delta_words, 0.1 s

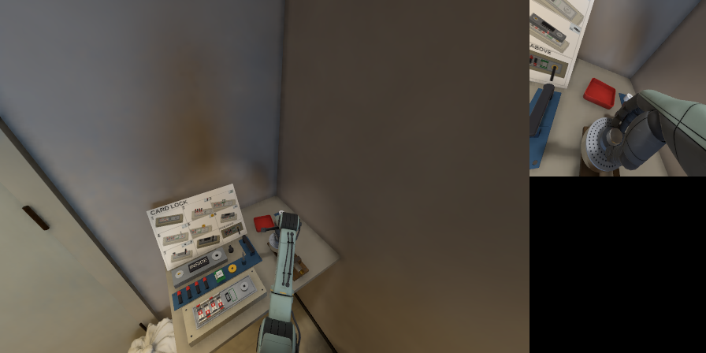R 75 741 592, 0 100 -1, 2 1 100, 38, tips 19 28 149, 31 84 150, 8 85 150, -13 48 79. Base. Camera 1711, 0 54 84, 100 0 0

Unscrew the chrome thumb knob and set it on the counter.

R away 1 cw 18t500499500i500500500m500500500r500500501 B500500500
